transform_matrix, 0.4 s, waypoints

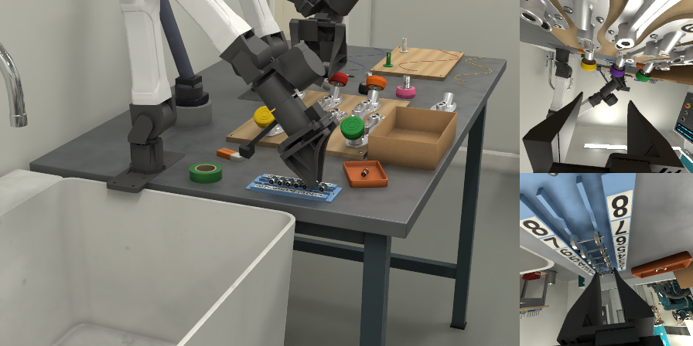R 397 -295 24, 64 -1 -77, 2 100 1, 25. L 259 90 112, 8 -96 -27, 100 9 0, 75. Camera 862 -1666 604, -36 86 -36, 92 38 0
right matrix: -0.772 0.015 0.636 0.397 0.015 1.000 -0.006 -0.295 -0.636 0.005 -0.772 0.024; gripper: 0.025
left matrix: -0.024 0.996 0.085 0.259 0.272 0.088 -0.958 0.090 -0.962 0.000 -0.273 0.112; gripper: 0.075

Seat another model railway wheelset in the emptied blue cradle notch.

right matrix: -0.770 0.015 0.637 0.397 0.015 1.000 -0.006 -0.295 -0.637 0.005 -0.770 0.021; gripper: 0.024
left matrix: -0.024 0.996 0.084 0.259 0.272 0.088 -0.958 0.090 -0.962 0.000 -0.273 0.112
